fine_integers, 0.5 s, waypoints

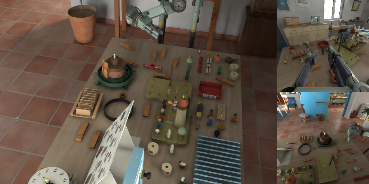R 697 -68 229, 48 84 -25, 87 -50 -1, 32. Base. Camera 2412 197 1251, -73 -16 -66, -24 97 2
69682,-6827,22856,-18098,-10464,-13946,3225,0,0,0

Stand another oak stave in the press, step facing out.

73429,-3701,18212,-19693,-13819,-10081,3625,1,-19,1
